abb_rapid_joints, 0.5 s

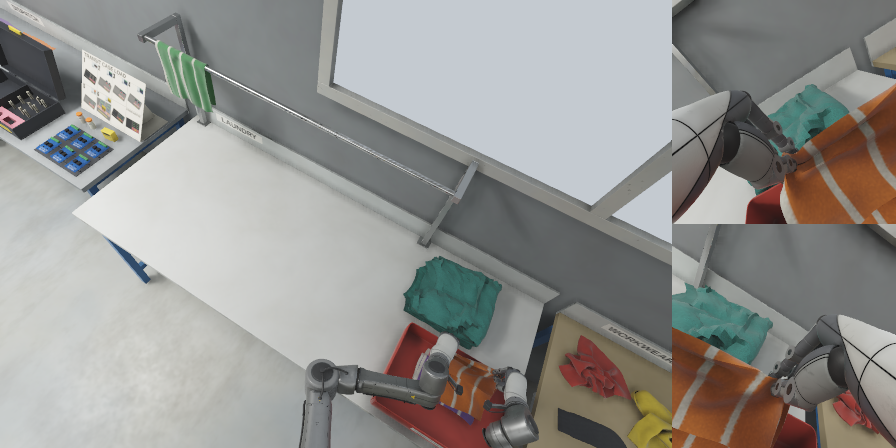R joints 49 34 -47 104 15 -74 65, 751 -100 200, 32 11 -94, 95 2 32, 0, tips 17 43 134, 27 55 136, 4 53 135, -11 49 131. L joints 55 38 -58 104 14 -73 77, 749 86 185, 32 -10 -94, -95 -1 -32, 0, tips 17 -44 133, 26 -55 136, 2 -53 134, -12 -49 131. Torso joints 732. Base. Camera 203 376 1461, 50 20 -84, 52 -85 11
T_ROB_R: MoveAbsJ [49.4,34.2,-47.4,104.3,14.6,-74.3,65.0], vmax, fine, tool0;
T_ROB_R: g_MoveTo 0.0;
T_ROB_R: Set_thumb [17.4,43.3,134.0];
T_ROB_R: Set_index [26.8,55.3,136.1];
T_ROB_R: Set_middle [4.5,53.3,135.2];
T_ROB_R: Set_ring [-11.2,49.4,130.9];
T_ROB_L: MoveAbsJ [54.5,37.7,-58.3,103.8,14.4,-72.8,76.6], vmax, fine, tool0;
T_ROB_L: g_MoveTo 0.0;
T_ROB_L: Set_thumb [17.5,-43.6,133.1];
T_ROB_L: Set_index [26.2,-54.9,135.9];
T_ROB_L: Set_middle [2.2,-52.7,134.3];
T_ROB_L: Set_ring [-11.7,-49.4,130.7];
Set_torso [732.2];
Set_base [0.0,0.0,0.0];

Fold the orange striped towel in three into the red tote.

T_ROB_R: MoveAbsJ [49.4,33.9,-48.3,102.0,15.5,-72.7,65.1], vmax, fine, tool0;
T_ROB_R: Set_thumb [23.1,83.7,110.8];
T_ROB_R: Set_index [17.8,28.9,122.3];
T_ROB_R: Set_middle [5.5,40.5,128.0];
T_ROB_R: Set_ring [-11.2,51.9,131.7];
T_ROB_L: MoveAbsJ [54.1,37.0,-58.8,101.5,15.1,-71.3,76.2], vmax, fine, tool0;
T_ROB_L: Set_thumb [22.2,-81.8,111.3];
T_ROB_L: Set_index [18.2,-29.4,122.7];
T_ROB_L: Set_middle [5.4,-41.9,128.3];
T_ROB_L: Set_ring [-11.7,-51.6,131.3];
Set_base [0.1,-0.1,0.0];
